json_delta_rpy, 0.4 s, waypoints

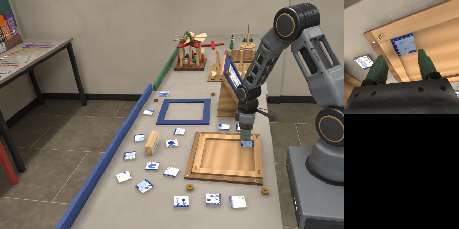R 313 -282 70, 1 -1 -100, 15 99 -1, 62. Base. Camera 346 783 775, 22 -84 -50, -98 -20 -9

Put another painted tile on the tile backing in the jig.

{"arm": {"position": {"x": 56.2, "y": -72.1, "z": 24.8}, "rotation": {"roll": 0.4, "pitch": 0.3, "yaw": -40.2}}}
